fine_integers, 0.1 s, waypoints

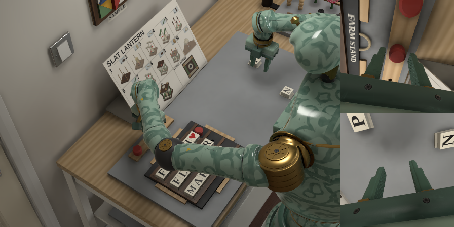R 405 -303 113, 1 -1 -100, -100 -1 -1, 44. L 588 133 54, 0 -1 -100, 100 -1 0, 42. Base. Camera -166 949 1457, 41 -50 -76, -81 -58 -5
40463,-30307,11328,22261,-22137,244,4394,58828,13252,5406,22319,22069,-79,4162,0,0,0

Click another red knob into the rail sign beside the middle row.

40459,-30312,11341,22222,-22165,53,4394,58754,13183,4919,22222,22117,-9,4162,-19,40,0
